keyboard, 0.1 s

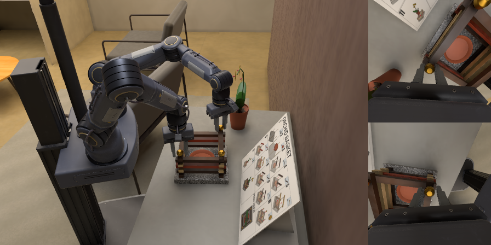R -64 791 882, 0 100 1, -99 0 -15, 35. L 107 790 1029, 0 100 0, -91 0 -41, 25. Base. Camera 937, -4 59 81, 100 6 0

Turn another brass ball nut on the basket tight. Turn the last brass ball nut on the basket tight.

R> r1 w1 q9 z5 L> w1 x25
